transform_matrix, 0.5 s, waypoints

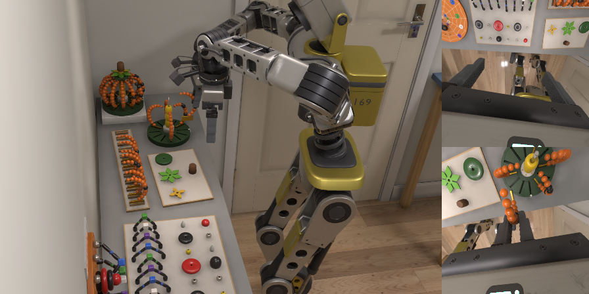R 373 -260 161, 13 4 -99, 18 -98 -2, 14. L 336 225 408, 0 0 -100, 0 -100 0, 110. Base. Camera 373 1330 1160, -5 -80 -60, -100 2 5
right matrix: 0.974 0.185 0.129 0.373 0.181 -0.983 0.042 -0.260 0.135 -0.018 -0.991 0.161; gripper: 0.014
left matrix: 1.000 0.002 0.001 0.336 0.002 -1.000 0.000 0.225 0.001 0.000 -1.000 0.408; gripper: 0.110
base: 0.000 0.000 0.000

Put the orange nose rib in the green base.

right matrix: 0.976 0.174 0.134 0.391 0.173 -0.985 0.025 -0.305 0.136 -0.001 -0.991 0.102; gripper: 0.000
